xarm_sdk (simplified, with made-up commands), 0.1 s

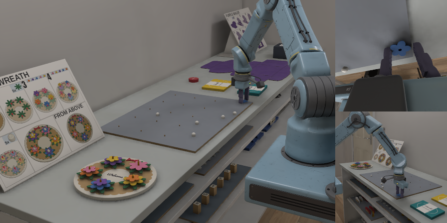R 426 -408 23, 0 1 -100, -11 -99 -1, 39. Base. Camera -142 1138 563, 48 -81 -34, -86 -51 -3
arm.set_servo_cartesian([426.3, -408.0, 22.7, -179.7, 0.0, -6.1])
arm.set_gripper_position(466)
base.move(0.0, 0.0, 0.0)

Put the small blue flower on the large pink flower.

arm.set_servo_cartesian([426.1, -407.6, 22.7, -179.7, 0.0, -6.1])
arm.set_gripper_position(36)
